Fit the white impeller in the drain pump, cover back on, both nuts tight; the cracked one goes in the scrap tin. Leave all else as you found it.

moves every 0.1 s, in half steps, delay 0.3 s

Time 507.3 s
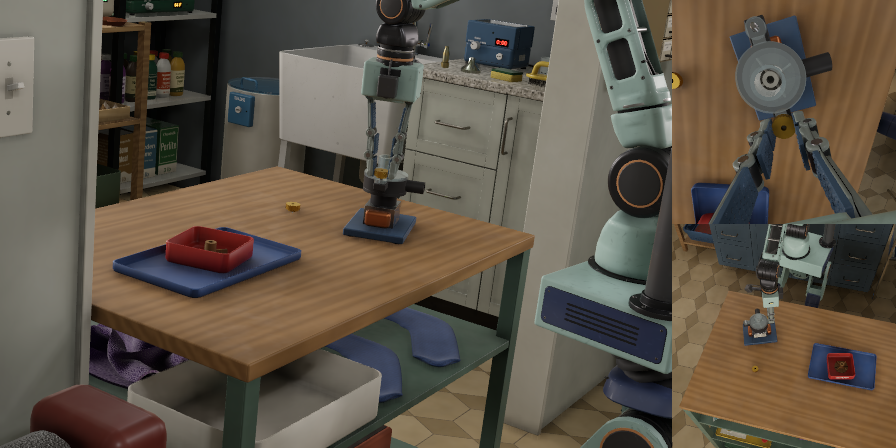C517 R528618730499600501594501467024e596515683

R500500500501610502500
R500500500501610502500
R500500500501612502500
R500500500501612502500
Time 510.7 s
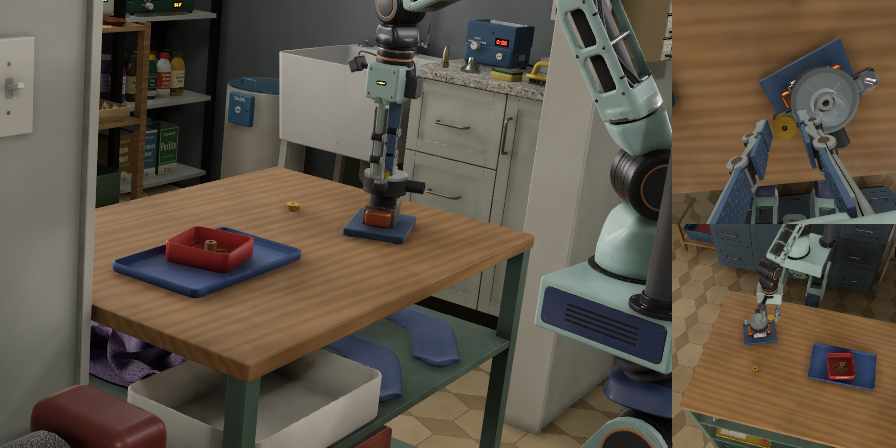C517 R528618730499600501533499594034e582519665

R500500500499388498500
R500500500500388500500
R500500500500386500500
R501500502500390500500
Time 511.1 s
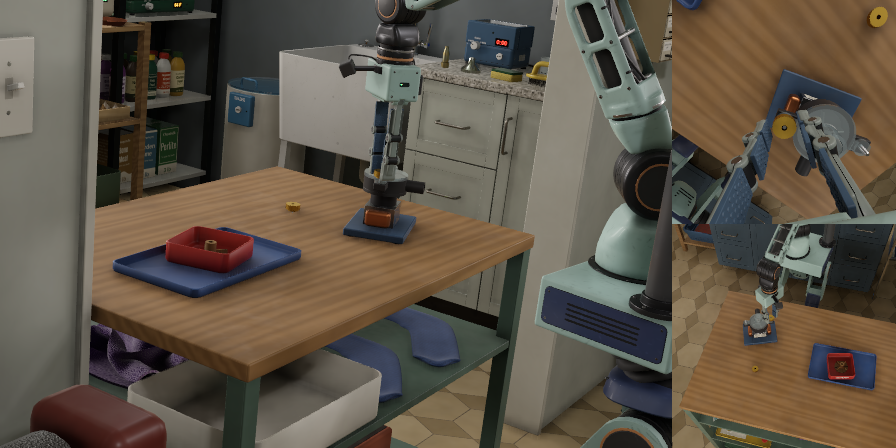C517 R528618730500600501462499593034e586518669

R498500501500390500500
R500500500500388500500
R502500499501388497500
R500500500501388497500
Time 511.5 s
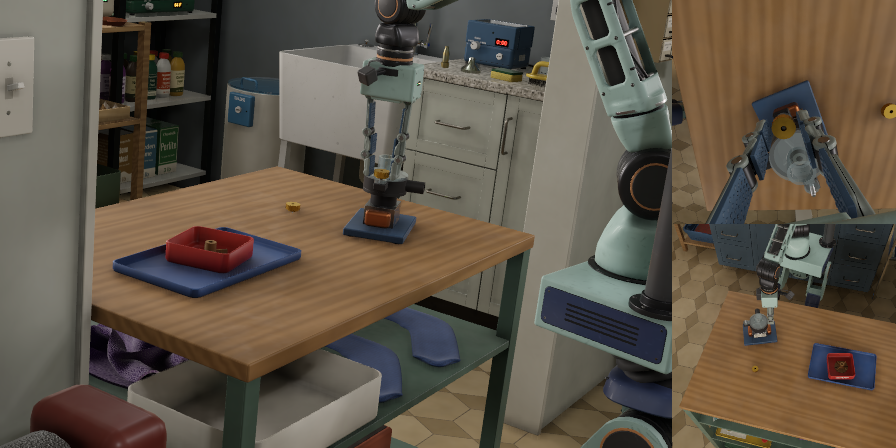C517 R528618730499600501403499524034e589517673

R500500500499388498500
R501500502500390500500
R501500502500388500500
R500500500500388500500e504498507
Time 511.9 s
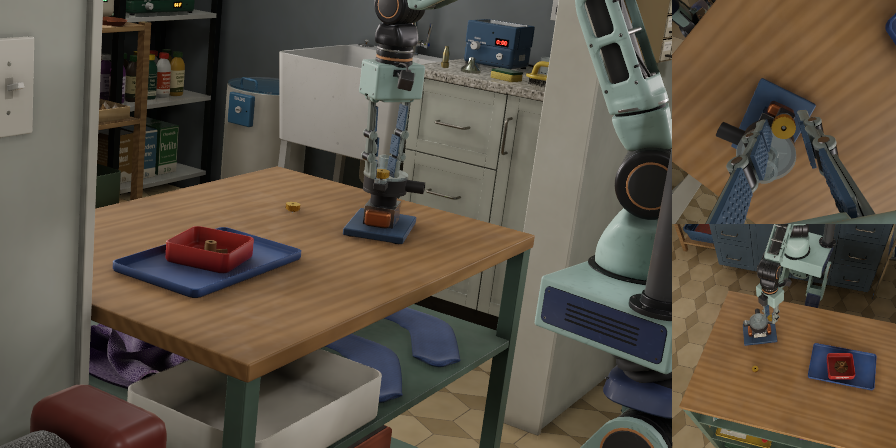C517 R528618730500600502418501443034e591516676

R500500500499390498500
R499500498499388498500
R501500502500388500500
R501500502500388500500
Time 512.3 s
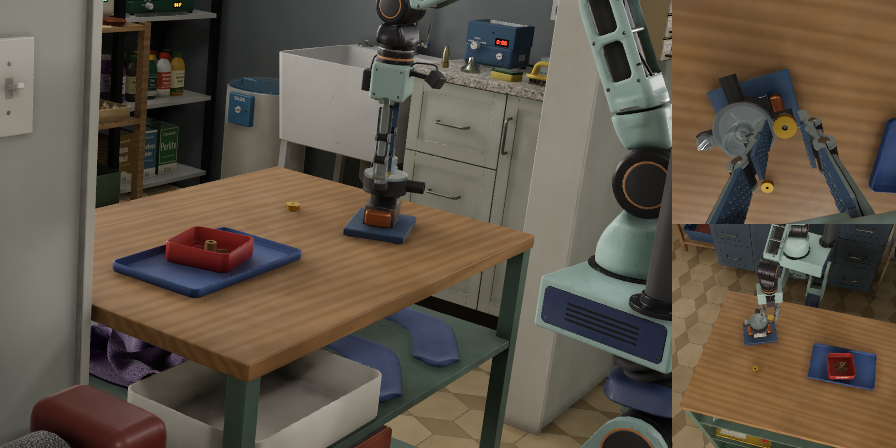C517 R528618730499600502486502401034e593515679

R500500500500388500500
R500500500500386500500
R500500500502388499500
R500500500502388499500
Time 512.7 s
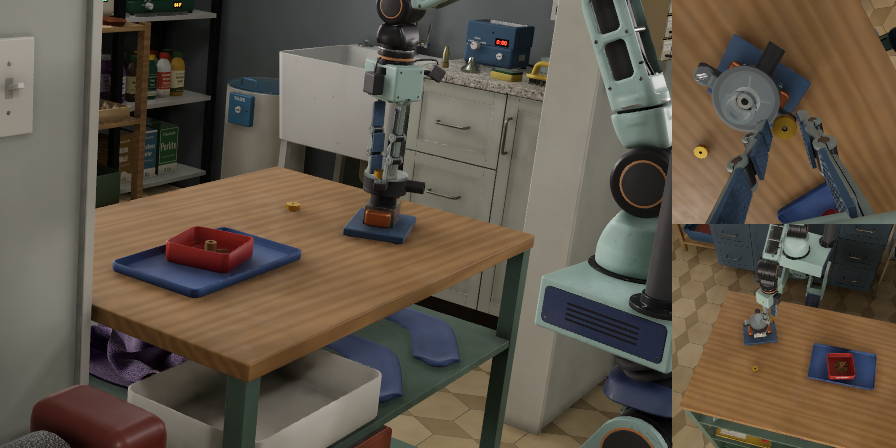C517 R528618730499600502556502417034e595515681

R500500500500396500500
R500500500500428500500
R500500500500464500480
hold
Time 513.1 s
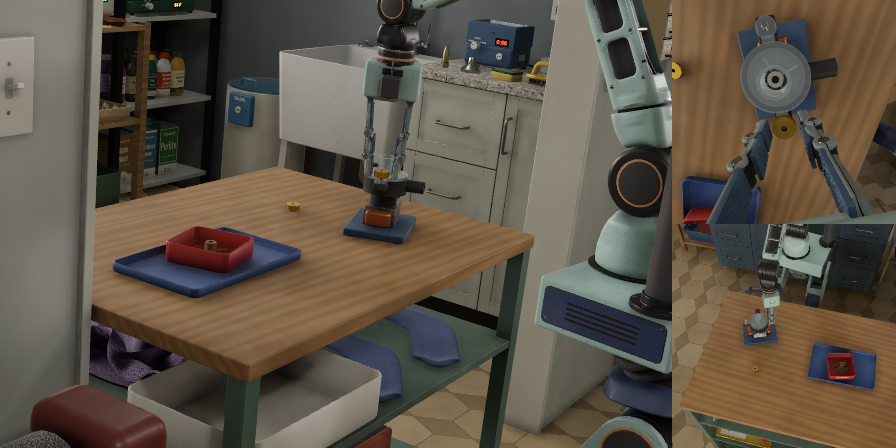C517 R528618730499600502600501496034e597515684

R500500500500506500500
R502500499500540500500
R502500499500574500500
R500500500500596500500
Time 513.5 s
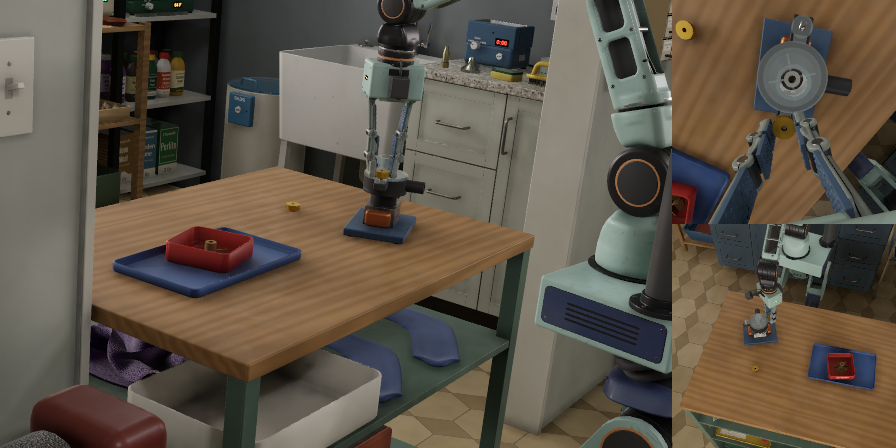C517 R528618730499600501598501520025e598515685

R500500500500608500500
R500500500498610501500
R500500500501610502500
R500500500501612502500e488500483
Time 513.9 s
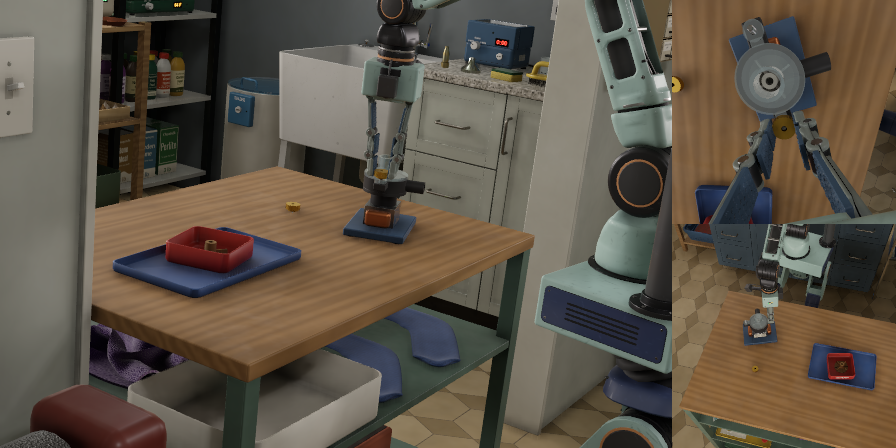C517 R528618730499600502593501464024e597515683

R500500500501614502500
R500500500501612502500
R500500500501612502500
R499500503501612502500
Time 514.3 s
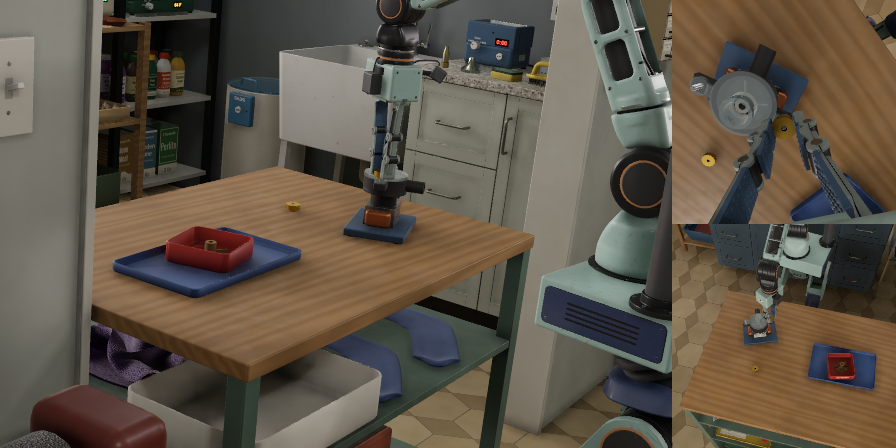C517 R529618730500600502537502407024e595515681

R499500503501612502500
R499500503501614502500
R499500503501612502500
R501500502501614502500
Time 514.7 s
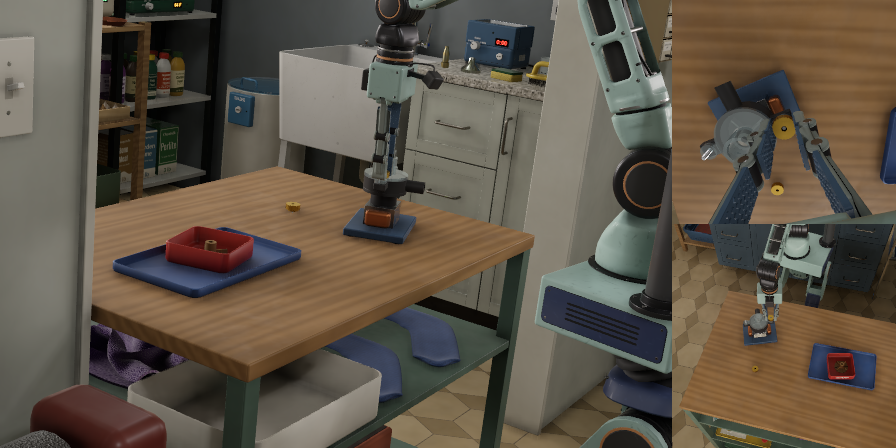C517 R529618730500600501455501411024e592516678

R501500502501612502500
R501500502501612502500
R501500502501614502500e486504482
R501500502501614502500
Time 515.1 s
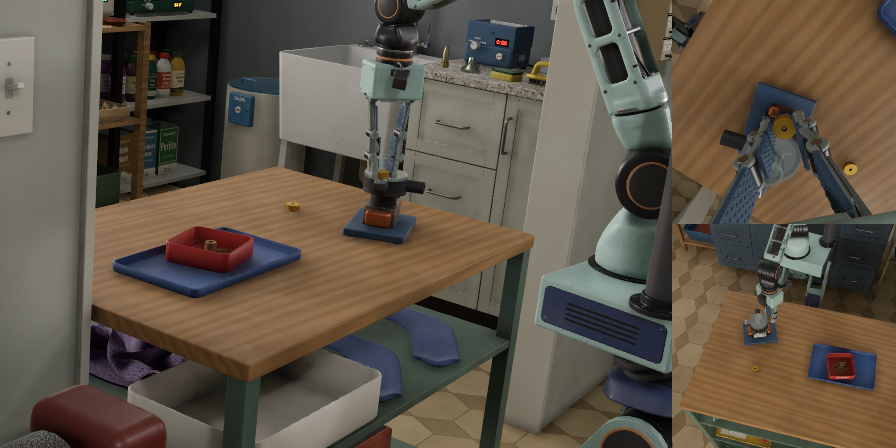C517 R528618730500600501404500473024e590516676

R501500502501612502500
R501500502501610502500
R503500501501612502500
R503500501500612500500
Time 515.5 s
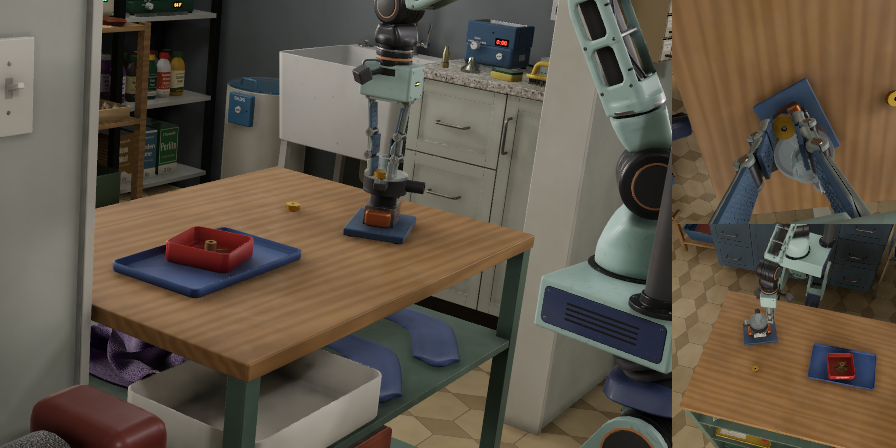C517 R528618730500600501416500554024e587517672

R503500501500614500500
R503500501502612499500
R503500501500606500500
R503500501500578500500
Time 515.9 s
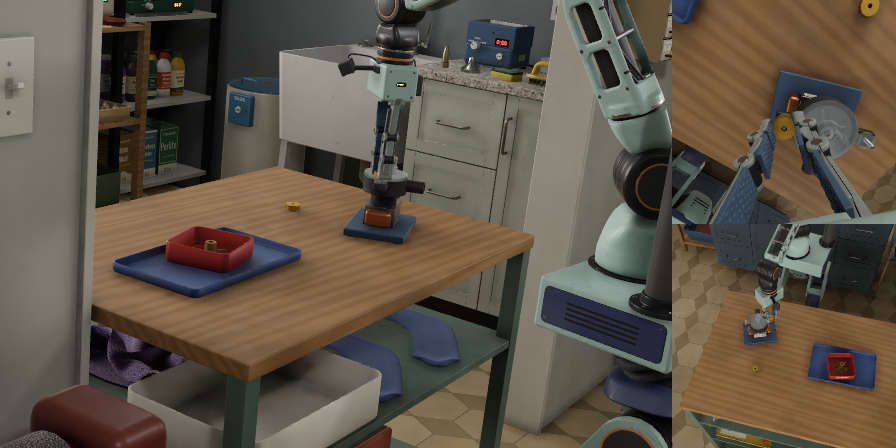C517 R528618730499600500484500599024e585518669

R502500499502546499510
R502500499500522500500
R502500499500508500500
hold
